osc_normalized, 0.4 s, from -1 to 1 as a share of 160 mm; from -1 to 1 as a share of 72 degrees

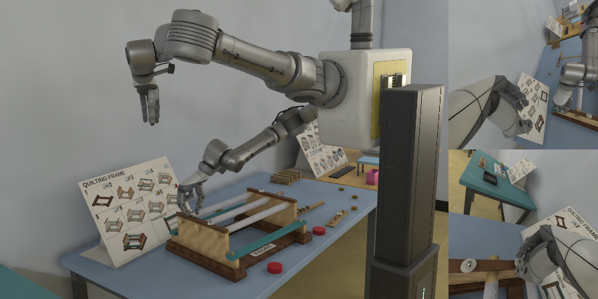R 534 289 182, 0 -1 -100, 51 86 -1, 12, tips 16 34 134, 26 64 135, 7 61 135, -11 46 60. L 534 429 530, 0 0 -100, -76 64 0, 28, tips 15 -28 134, 25 -73 135, 7 -73 135, -11 -73 131. Base. Camera -598 1245 739, 69 -69 -22, -71 -70 -3

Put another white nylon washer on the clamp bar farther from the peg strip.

[-0.001, -0.003, -0.013, 0.000, 0.000, 0.000, 1.00, 0.000, 0.000, 0.000, 0.000, 0.000, 0.000, 0.000, 0.000, 0.000, 0.000, 0.000, 0.000, 0.001, -0.002, 0.000, 0.000, 0.000, 0.000, 0.45, 0.000, 0.000, 0.000, 0.000, 0.000, 0.000, 0.000, 0.000, 0.000, 0.000, 0.000, 0.000, 0.000, 0.000, 0.000]
